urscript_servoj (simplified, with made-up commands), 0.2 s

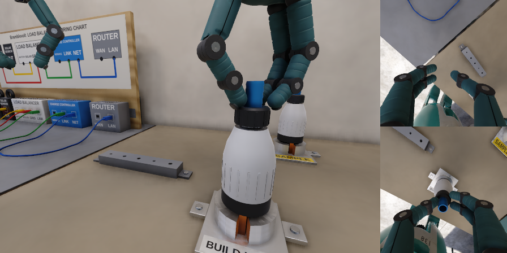R joints 130 52 -87 116 112 -80 156, 378 -38 1009, 0 -1 -100, 39 -92 1, 19, tips 0 -17 143, 12 19 146, -12 20 146. L joints 107 86 -65 107 -71 101 -10, 450 300 1060, -1 -1 -100, 54 -84 1, 26, tips 0 22 145, 12 -21 147, -12 -21 147. Torso joints 433. Base. Head 6 14. Camera 196 9 1020, 96 9 -25, 10 -100 0
right: servoj([2.2623, 0.9031, -1.5128, 2.0225, 1.9635, -1.3962, 2.7192])
right: rq_move(216)
right: set_thumb([0.000, -0.017, 0.143])
right: set_index([0.012, 0.019, 0.146])
right: set_middle([-0.012, 0.020, 0.146])
left: servoj([1.8697, 1.5076, -1.1368, 1.8613, -1.2390, 1.7551, -0.1694])
left: rq_move(202)
left: set_thumb([0.000, 0.022, 0.145])
left: set_index([0.012, -0.021, 0.147])
left: set_middle([-0.012, -0.021, 0.147])
set_torso([0.433])
set_base([0.000, 0.000, 0.0000])
set_head([0.0973, 0.2499])

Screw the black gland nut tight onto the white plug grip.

right: servoj([2.2127, 0.9036, -1.4565, 2.0318, 1.9333, -1.4327, 2.3483])
right: rq_move(174)
right: set_thumb([0.000, -0.031, 0.145])
right: set_index([0.012, 0.026, 0.147])
right: set_middle([-0.012, 0.027, 0.146])
left: set_middle([-0.012, -0.022, 0.147])
set_base([0.000, 0.000, -0.0002])
